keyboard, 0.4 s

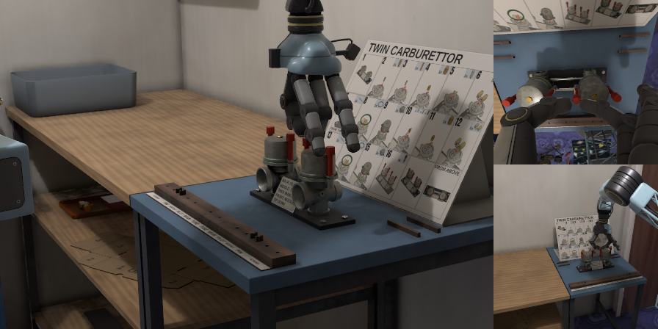R 94 294 1381, 0 100 0, 36 0 -93, 12, tips 0 -19 158, 30 112 167, 0 17 161, -30 111 167. Base. Camera 1232, -1 24 97, 100 3 0

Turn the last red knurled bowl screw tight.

> q39 index 0 5 -4 middle 0 -1 -1 ring 0 6 -5
